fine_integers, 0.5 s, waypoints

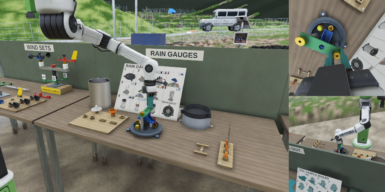R 703 -242 129, 0 0 -100, 84 54 0, 24. Base. Camera -285 -599 548, 88 35 -33, 37 -93 0
70301,-24175,12932,-15085,-27497,-6,2426,0,0,0

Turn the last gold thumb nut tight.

70322,-24173,12896,-15098,-27489,-6,3926,-2,2,-3
